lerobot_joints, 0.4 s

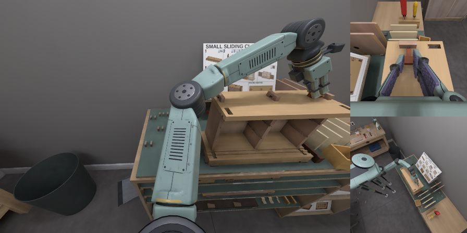R joints 5 113 70 70 68 70 8, 623 -554 325, -1 -72 -70, -100 1 0, 21. Torso joints 617. Base. Camera 243 -5 511, 80 -4 -60, -6 -100 0
{"j1.pos": 5.2, "j2.pos": 112.5, "j3.pos": 70.4, "j4.pos": 69.9, "j5.pos": 67.7, "j6.pos": 69.6, "j7.pos": 8.0, "grip.pos": 17, "t1.pos": 617.3, "forward.pos": 0.0, "left.pos": 0.0, "turn_left.pos": 0.0}

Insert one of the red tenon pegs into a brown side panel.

{"j1.pos": 7.1, "j2.pos": 112.5, "j3.pos": 71.1, "j4.pos": 67.5, "j5.pos": 68.0, "j6.pos": 69.6, "j7.pos": 8.7, "grip.pos": 0, "t1.pos": 617.3, "forward.pos": -0.3, "left.pos": 0.0, "turn_left.pos": 0.0}
